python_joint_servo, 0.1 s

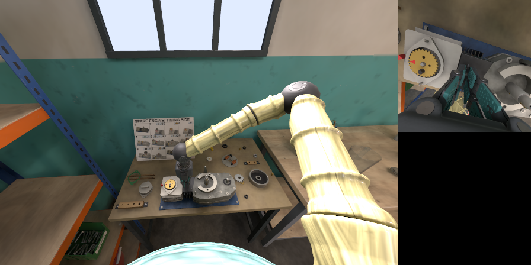R joints 107 22 58 121 -89 -60 -85, 548 36 918, 0 0 -100, 0 -100 0, 9. Torso joints 713. Camera 137 -7 1575, 79 -6 -61, -7 -100 0
arm.servo_j([1.862, 0.377, 1.017, 2.118, -1.554, -1.054, -1.478])
arm.gripper.move(0.009)
torso.move(0.713)

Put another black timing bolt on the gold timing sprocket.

arm.servo_j([1.866, 0.385, 1.032, 2.119, -1.541, -1.069, -1.487])
arm.gripper.move(0.008)
torso.move(0.715)
